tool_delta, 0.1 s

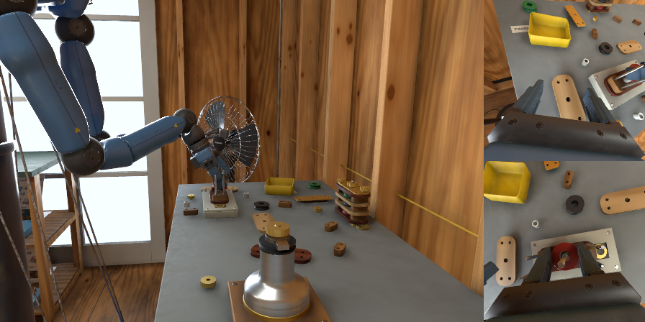R -66 289 1092, 48 87 6, 13 0 -99, 49. L -75 301 1284, 65 68 -35, -40 -8 -91, 78. Base. Camera 1227, 0 20 98, 100 0 0

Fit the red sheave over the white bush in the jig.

R498500504500500500486 L500500500 B500500500
